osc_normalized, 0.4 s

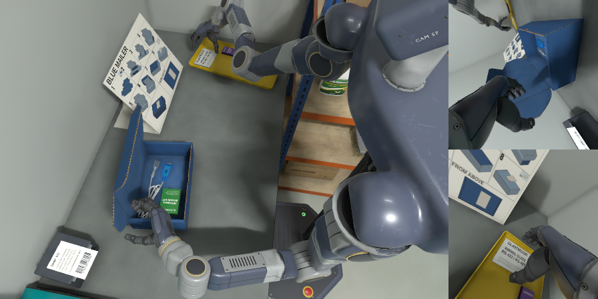R 456 -654 868, -4 2 -100, 97 -25 -4, 82, tips 15 -2 125, 21 95 125, 4 95 125, -13 95 122, -28 96 106. L 547 152 973, 94 -9 -32, 10 100 1, 59, tips 15 -10 125, 21 -84 125, 4 -84 125, -13 -85 122, -27 -87 109. Base. Camera 302 390 1760, 3 -52 -85, -100 -8 1

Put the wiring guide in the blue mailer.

[-0.010, -0.028, -0.003, 0.000, 0.000, 0.000, -0.70, 0.000, 0.000, 0.000, 0.000, 0.000, 0.000, 0.000, 0.000, 0.000, 0.000, 0.000, 0.000, 0.000, 0.000, 0.000, 0.001, 0.003, -0.001, 0.000, 0.000, 0.000, -0.24, 0.000, 0.000, 0.000, 0.000, 0.000, 0.000, 0.000, 0.000, 0.000, 0.000, 0.000, 0.000, 0.000, 0.000, 0.000, 0.000, 0.000, 0.000]
